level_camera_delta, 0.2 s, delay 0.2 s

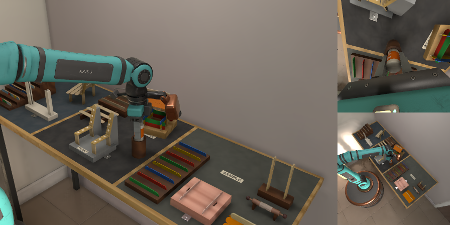R -81 642 1014, 3 100 -1, 13 0 99, 31. Camera 735, 2 48 88, 100 -4 0

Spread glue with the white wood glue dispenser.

R500502500500500500521
